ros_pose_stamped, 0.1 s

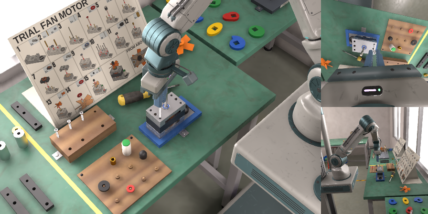R 384 270 174, 1 1 -100, -25 97 1, 10. Base. Camera -168 802 1117, 45 -43 -78, -69 -72 0
pose: {position: {x: 0.3836, y: 0.2700, z: 0.1743}, orientation: {x: -0.124, y: 0.992, z: 0.005, w: 0.004}}
gripper: {position: 0.0096}
base: {forward: 0.0000, left: 0.0000, turn_left: 0.000}

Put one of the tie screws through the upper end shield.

pose: {position: {x: 0.3836, y: 0.2701, z: 0.1694}, orientation: {x: -0.124, y: 0.992, z: 0.006, w: 0.005}}
gripper: {position: 0.0000}
base: {forward: 0.0001, left: 0.0000, turn_left: 0.000}
